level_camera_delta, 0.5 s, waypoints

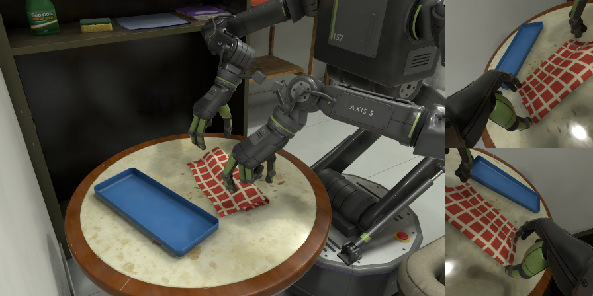R -24 460 823, 6 100 0, -82 5 -57, 66, tips 15 6 124, 24 87 125, 6 87 125, -10 40 66, -22 39 59. L 59 456 628, 3 100 4, 97 -4 24, 66, tips 15 -6 124, 24 -87 125, 6 -87 125, -10 -40 66, -22 -39 60. Base. Camera 1087, 0 51 86, 100 1 0

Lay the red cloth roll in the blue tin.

R503542501499507506499t500500500i500500500m500500500r500500500l501500500 L511544507495487504501t500500500i500500500m500500500r500500500l501500499 B500500500
